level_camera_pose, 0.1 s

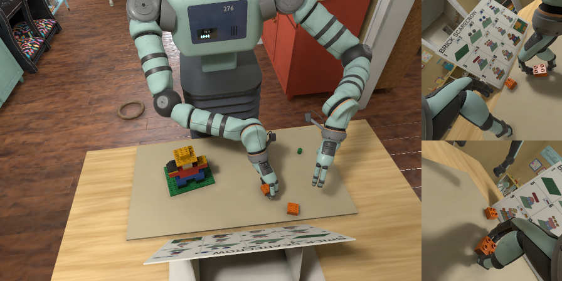R 127 787 480, 0 100 0, 38 0 -92, 34, tips 13 14 105, 18 61 105, 3 62 105. L 269 699 473, 0 100 0, 34 0 94, 70, tips 13 2 105, 18 -80 105, 3 -80 105. Base. Camera 1594, -6 75 66, 100 8 0
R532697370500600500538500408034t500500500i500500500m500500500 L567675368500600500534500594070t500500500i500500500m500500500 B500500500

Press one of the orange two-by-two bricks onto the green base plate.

R532696370500600500538500408014t500507500i500496500m500495500 Li500501500
